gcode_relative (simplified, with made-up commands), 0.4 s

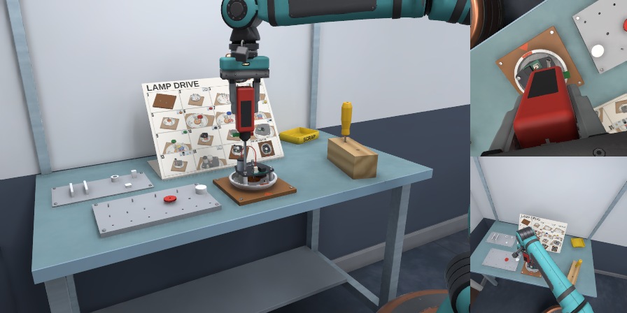R 623 -30 231, 1 0 -100, 90 44 1, 42. Base. Camera 369 840 410, 29 -90 -32, -95 -30 -3

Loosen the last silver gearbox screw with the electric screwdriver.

G91 G1 X-0.3 Y0.2 Z27.4 A0.0 B0.0 C0.0 S1.4
